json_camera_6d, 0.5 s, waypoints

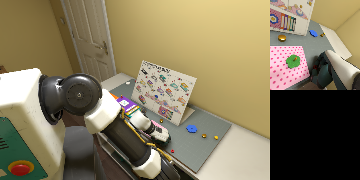R 142 290 893, 8 83 55, 100 -5 -7, 5, tips 17 33 106, 18 61 107, 7 44 74, -10 40 66, -22 39 59. Base. Camera 1558, -8 -83 -56
{"arm": {"position": [0.142, 0.290, 0.893], "rotation": [0.028, -0.557, 0.830, 0.996, -0.054, -0.069], "gripper": 0.005, "thumb": [0.017, 0.033, 0.106], "index": [0.018, 0.061, 0.107], "middle": [0.007, 0.044, 0.074], "ring": [-0.010, 0.040, 0.066], "little": [-0.022, 0.039, 0.059]}, "base": [0.000, 0.000, 0.000]}

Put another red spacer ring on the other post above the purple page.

{"arm": {"position": [0.141, 0.291, 0.893], "rotation": [0.028, -0.556, 0.831, 0.996, -0.052, -0.068], "gripper": 0.001, "thumb": [0.017, 0.035, 0.105], "index": [0.018, 0.058, 0.106], "middle": [0.007, 0.044, 0.068], "ring": [-0.010, 0.040, 0.060], "little": [-0.021, 0.040, 0.054]}, "base": [0.000, 0.000, 0.000]}
